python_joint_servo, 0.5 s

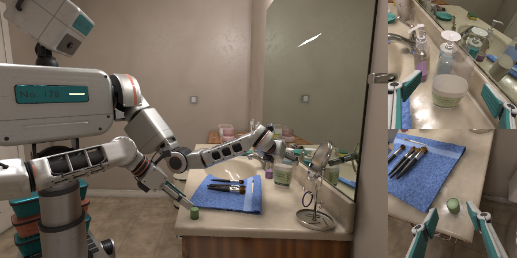R joints 63 -5 -88 89 -152 61 11, 445 288 74, 23 67 -70, 95 -32 0, 58. L joints 37 17 20 75 91 107 26, 536 770 136, -12 86 -50, 99 14 0, 114. Torso joints 327. Camera 1011 -159 428, -74 65 -15, 66 75 -1
right.servo_j([1.103, -0.089, -1.531, 1.549, -2.657, 1.061, 0.184])
right.gripper.move(0.058)
left.servo_j([0.646, 0.295, 0.358, 1.307, 1.595, 1.860, 0.449])
left.gripper.move(0.114)
torso.move(0.327)

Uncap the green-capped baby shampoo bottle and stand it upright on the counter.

right.servo_j([1.212, 0.043, -1.490, 1.860, -2.667, 1.243, 0.264])
left.servo_j([0.755, 0.166, 0.330, 1.468, 1.324, 2.065, 0.174])
